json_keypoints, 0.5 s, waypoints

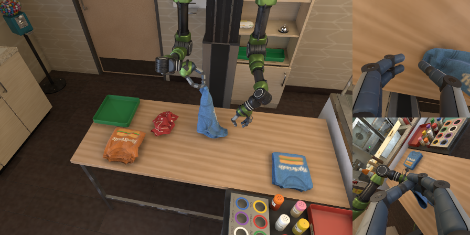R 461 -39 416, 35 80 -50, 63 -59 -51, 0, tips 0 -2 140, 12 1 143, -12 7 145. L 422 182 109, 0 -10 -99, 33 -94 10, 25, tips 0 22 146, 12 -21 147, -12 -20 146. Base. Camera 1405 88 1190, -65 -20 -73, -23 97 -6
{"right": {"points": [418.9, -134.2, 475.7, 454.4, -32.7, 421.3, 466.9, -44.5, 411.2], "thumb": [0.0, -1.7, 140.1], "index": [11.5, 1.2, 142.6], "middle": [-11.5, 7.4, 145.4]}, "left": {"points": [422.0, 193.8, 228.4, 429.6, 160.3, 111.1, 414.5, 203.0, 106.8], "thumb": [0.0, 22.1, 145.7], "index": [11.5, -20.5, 146.8], "middle": [-11.5, -20.3, 146.0]}, "base": [0.0, 0.0, 0.000]}

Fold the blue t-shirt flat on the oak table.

{"right": {"points": [418.9, -134.4, 475.7, 454.3, -32.9, 421.4, 466.9, -44.7, 411.2], "thumb": [0.0, 16.7, 128.3], "index": [11.5, -12.0, 135.0], "middle": [-11.5, -13.3, 133.9]}, "left": {"points": [407.8, 136.3, 198.7, 410.3, 111.0, 79.3, 405.1, 155.0, 78.1], "thumb": [0.0, 21.6, 145.7], "index": [11.5, -19.5, 146.8], "middle": [-11.5, -20.7, 146.1]}}
